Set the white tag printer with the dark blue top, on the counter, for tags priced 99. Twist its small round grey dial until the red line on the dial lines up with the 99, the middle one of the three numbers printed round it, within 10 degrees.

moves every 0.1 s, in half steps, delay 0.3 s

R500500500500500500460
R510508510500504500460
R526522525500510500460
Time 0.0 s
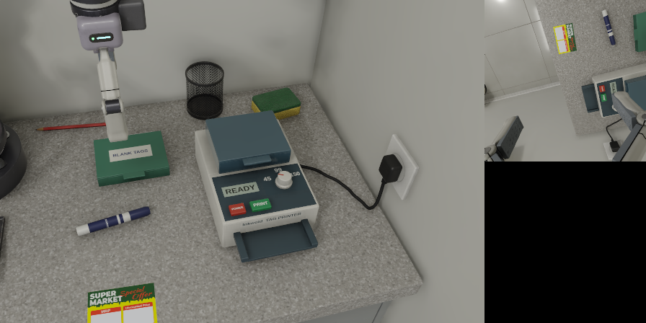C547 R473580342499600500474500596092

R544536540500516500460
R555548551500520500460
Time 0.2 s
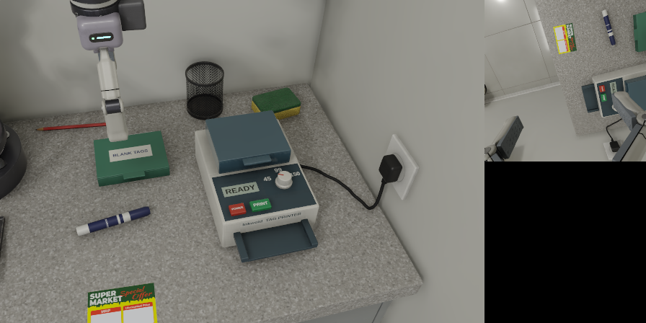C547 R474581343499600500475500597089

R563554558500524500466
R564558560502524499500
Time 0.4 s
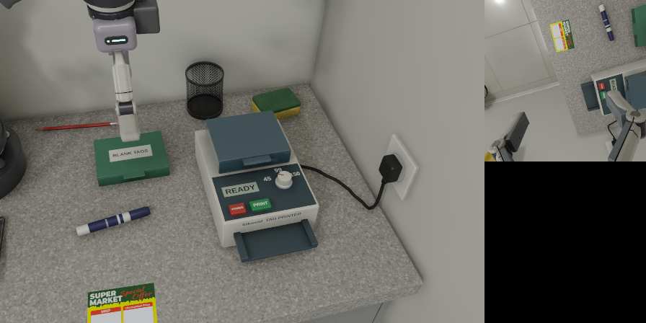C547 R478584347499600500480500598073

R563560558502524499500
R562560557500524500500
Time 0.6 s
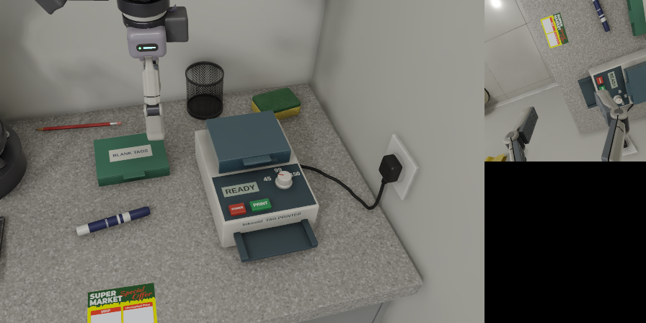C547 R485590353499600500489500599055

R562562557500524500500
R560564555500524500500
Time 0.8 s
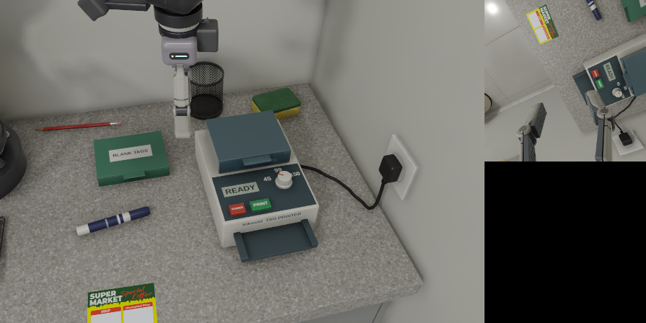C547 R491596359499600500498500600040

R558568555502524499500
R555570551500524497500
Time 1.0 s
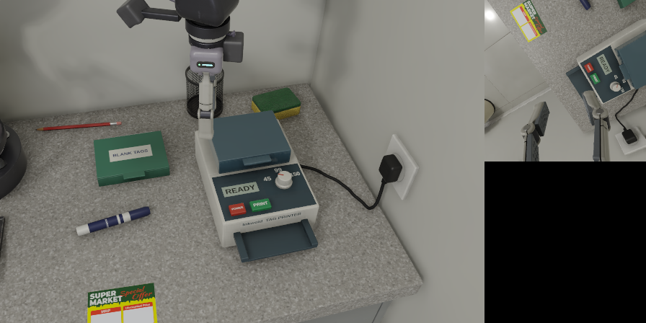C547 R498603365499600500506500600040

R554572550500524500500
R553574548500524500500
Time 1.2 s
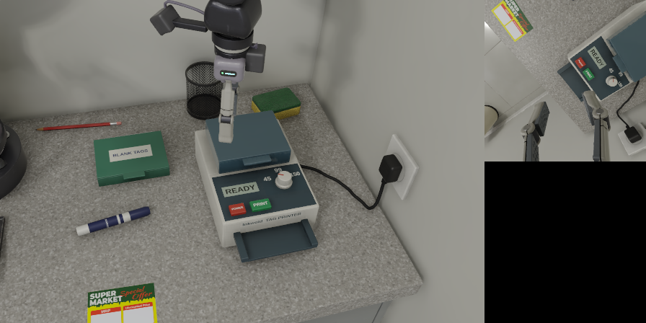C547 R504610371499600500515500599040

R549578546500524500500
R546582543500524500500
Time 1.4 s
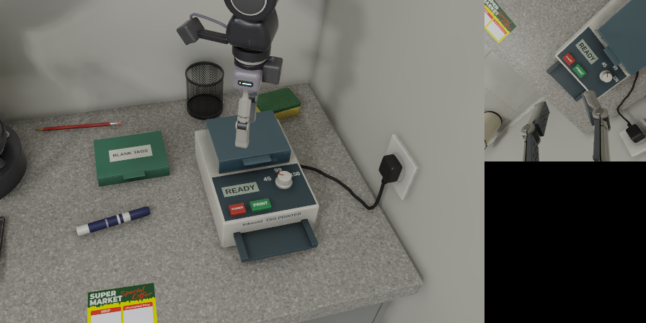C547 R510618376499600500524500597040

R540580538500522497500
R533572531500520497500
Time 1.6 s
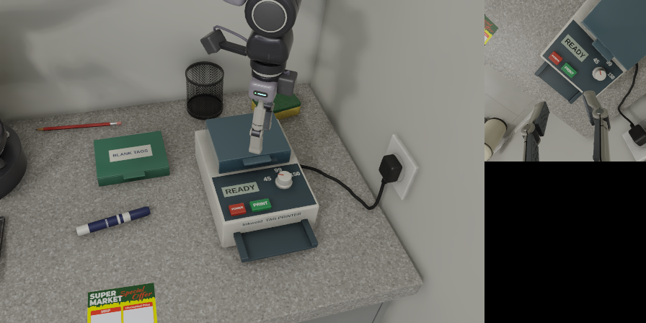C547 R515626381499600500533500594040

R524558522500516500500
R516544515500512500500
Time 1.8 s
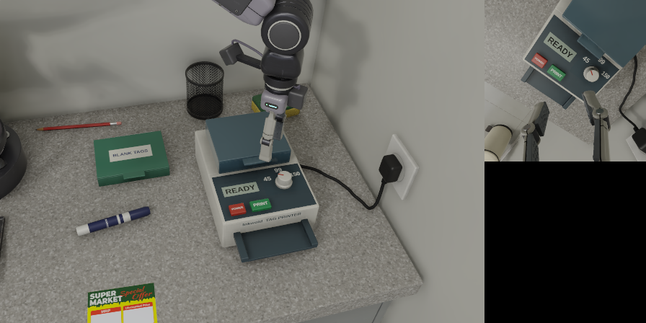C547 R520635386500600500541500591040

R509526508
R505510504
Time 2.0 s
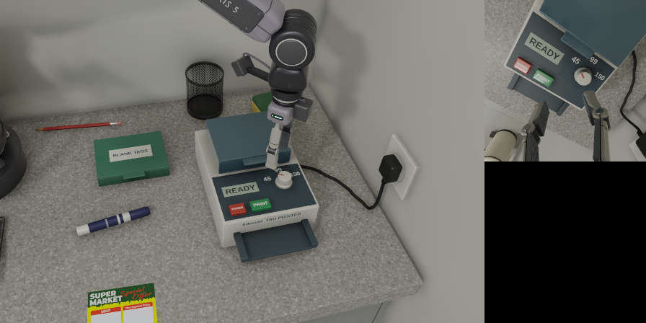C547 R523641388500600500546500589040

hold
R500500500
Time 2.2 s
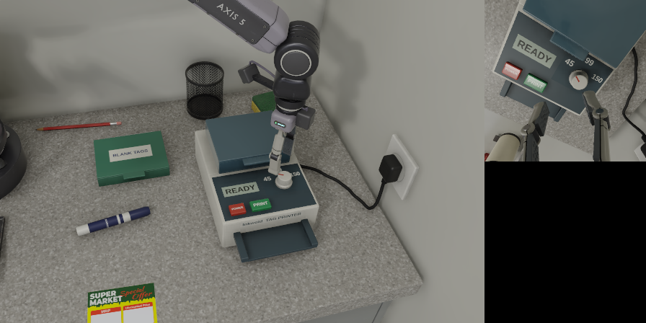C547 R524645389500600500549500587040

hold
R505508506
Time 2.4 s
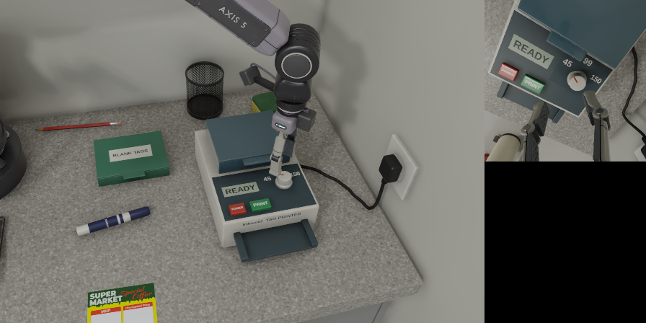C547 R524645389500600500549500587040

R512520516
R513534521
R509542516
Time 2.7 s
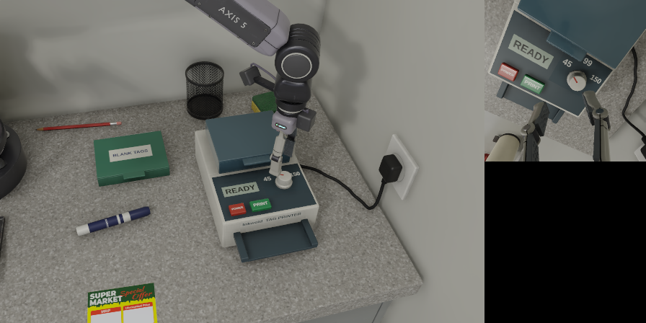C547 R525646390500600500549500587040

R506546508
R502544503
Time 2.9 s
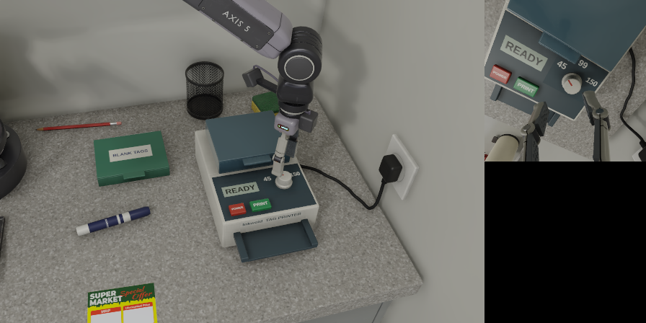C547 R526649392500600500549500587040

R501534502
R501522502
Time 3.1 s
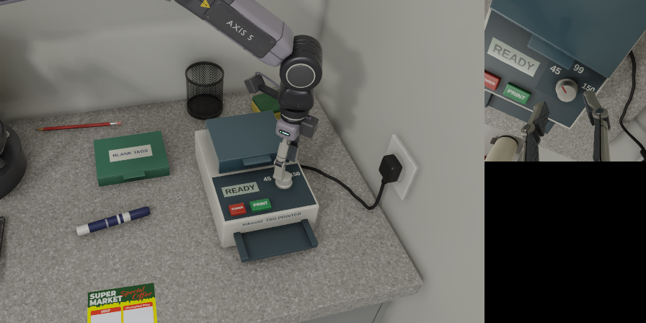C547 R527654393500600500549500587040

R500512500
R500506500
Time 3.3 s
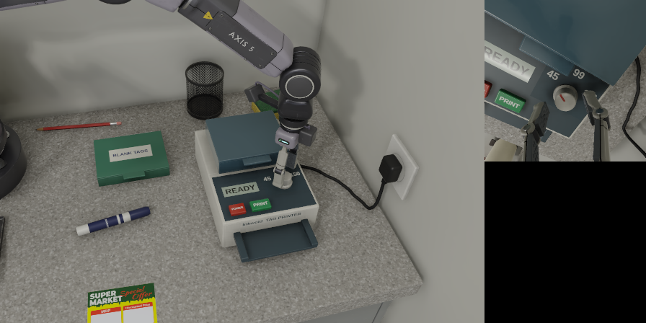C547 R527658393500600500549500587040

hold
R500500500500502500476
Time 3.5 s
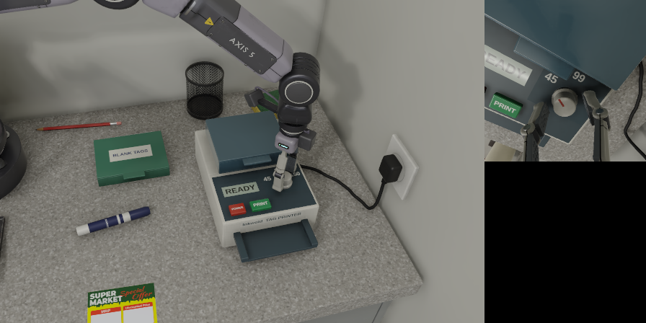C547 R527659393500600500549500587040

hold
hold
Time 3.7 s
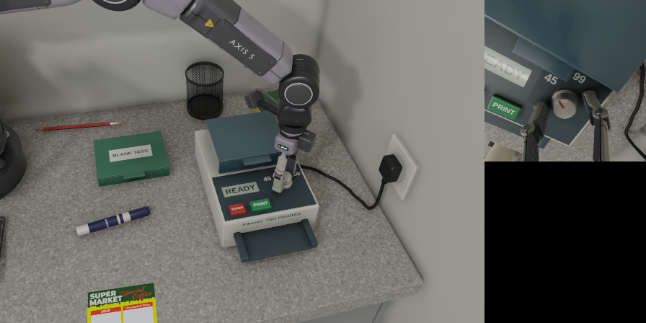C547 R527659393500600500549500587040

hold
hold
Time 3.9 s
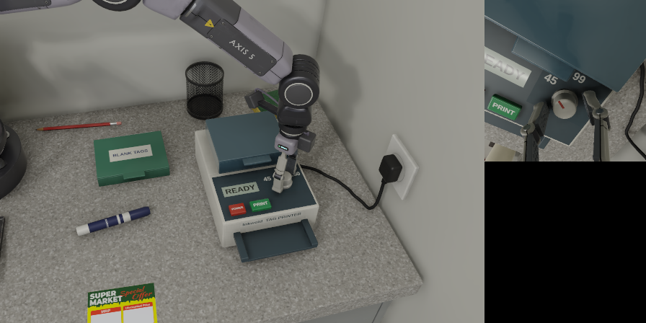C547 R527659393500600500549500587036

hold
hold
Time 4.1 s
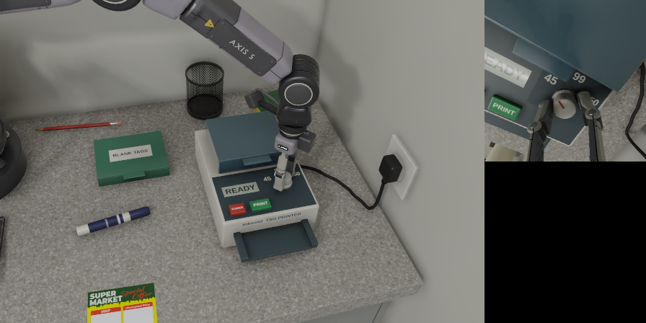C547 R527659393500600500549500587027

R501500502500510500500
R501500502500526500500
